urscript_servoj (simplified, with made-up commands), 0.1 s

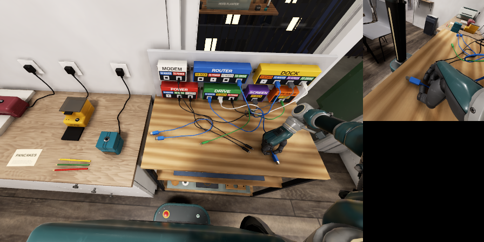R joints 64 57 -105 53 130 -86 -109, 383 -401 -2, -40 -8 -91, -19 98 0, 6, tips 18 31 107, 18 62 107, 6 43 74, -10 40 66, -21 39 60. Torso joints 757. Base. Head 3 57. Camera 123 -2 664, 54 3 -84, 5 -100 0
servoj([1.1199, 0.9931, -1.8272, 0.9334, 2.2744, -1.5072, -1.8989])
rq_move(238)
set_thumb([0.018, 0.031, 0.107])
set_index([0.018, 0.062, 0.107])
set_middle([0.006, 0.043, 0.074])
set_ring([-0.010, 0.040, 0.066])
set_little([-0.021, 0.039, 0.060])
set_torso([0.757])
set_base([0.000, 0.000, 0.0000])
set_head([0.0501, 1.0006])

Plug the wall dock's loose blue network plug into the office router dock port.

servoj([1.1105, 0.9858, -1.8251, 0.9213, 2.2752, -1.5045, -1.9054])
rq_move(237)
set_thumb([0.017, 0.031, 0.106])
set_index([0.018, 0.063, 0.108])
set_base([0.000, 0.000, 0.0003])
set_head([0.0482, 1.0004])
